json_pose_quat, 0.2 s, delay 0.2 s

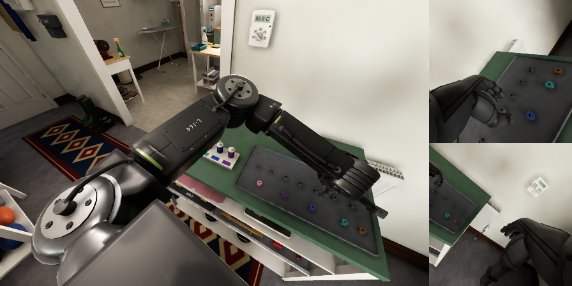R 376 -428 282, 0 0 -100, 100 0 0, 81, tips 13 -10 103, 18 89 104, 3 90 105, -11 90 102, -24 88 86. L 505 -105 117, 0 1 -100, -99 16 1, 32, tips 13 -17 105, 20 -62 106, 5 -62 105, -8 -34 55, -18 -33 50. Base. Head 38 46. Camera 117 47 560, 55 43 -72, 61 -79 0
{"right": {"position": [0.376, -0.428, 0.282], "rotation": [0.001, -0.707, -0.707, 0.001], "gripper": 0.081, "thumb": [0.013, -0.010, 0.103], "index": [0.018, 0.089, 0.104], "middle": [0.003, 0.090, 0.105], "ring": [-0.011, 0.090, 0.102], "little": [-0.024, 0.088, 0.086]}, "left": {"position": [0.505, -0.105, 0.117], "rotation": [0.001, -0.649, 0.761, 0.005], "gripper": 0.032, "thumb": [0.013, -0.017, 0.105], "index": [0.020, -0.062, 0.106], "middle": [0.005, -0.062, 0.105], "ring": [-0.008, -0.034, 0.055], "little": [-0.018, -0.033, 0.050]}, "base": [0.000, 0.000, 0.000], "head": [0.660, 0.800]}

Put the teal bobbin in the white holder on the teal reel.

{"left": {"position": [0.508, -0.212, 0.101], "rotation": [0.001, -0.612, 0.791, 0.002], "gripper": 0.033, "thumb": [0.013, -0.016, 0.105], "middle": [0.005, -0.062, 0.106], "little": [-0.017, -0.033, 0.049]}, "head": [0.658, 0.800]}
